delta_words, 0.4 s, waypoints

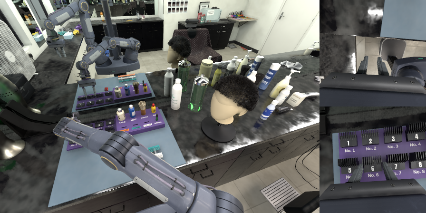R -416 642 445, -13 90 42, 96 0 29, 54. L -483 440 72, 0 100 0, 96 0 29, 25. Base. Camera 682, 0 67 74, 100 0 0

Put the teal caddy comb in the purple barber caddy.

R right 40 up 47 near 27 tipnear 9 cw 12 tipright 1 L right 0 B500500500
